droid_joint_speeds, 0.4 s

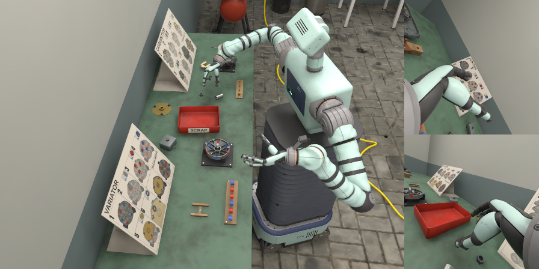R joints -22 71 19 123 117 -36 2, 391 -333 111, 20 57 -80, 92 17 35, 42, tips 13 2 105, 13 77 106, 6 37 62. L joints -2 53 40 143 81 -57 136, 408 315 347, 57 -81 15, -81 -53 26, 81, tips 13 10 103, 18 -89 104, 3 -89 105. Torso joints 239. Base. Camera 750 1086 1290, -14 -67 -73, -97 24 -3

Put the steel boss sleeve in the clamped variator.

[0.12, -0.24, 0.04, -0.09, 0.32, -0.54, -0.77, 0.48, 0.000, 0.000, 0.000, 0.000, 0.000, 0.000, 0.000, 0.000, 0.000, 0.00, 0.00, 0.00, 0.00, 0.00, 0.00, 0.00, 0.00, 0.000, 0.000, 0.000, 0.000, 0.000, 0.000, 0.000, 0.000, 0.000, 0.001, 0.000, 0.000, 0.000]
